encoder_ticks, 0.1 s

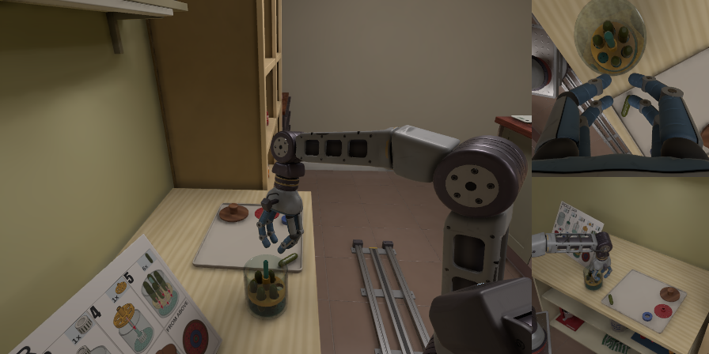R joints -4 2 100 14 80 -12, 738 87 136, -4 23 -97, 97 23 2, 23, tips 18 -20 147, 18 19 147, -18 19 147, -18 -19 147. Torso joints 175. Base. Camera 271 539 626, 68 -60 -42, -67 -74 -3
2006,2070,3184,2206,2957,1910,23,18,-20,147,18,19,147,-18,19,147,-18,-19,147,175,0,0,2048

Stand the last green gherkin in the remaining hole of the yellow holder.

2100,2093,3202,2276,2938,1872,23,18,-19,147,18,19,147,-18,20,147,-18,-19,147,175,0,0,2048
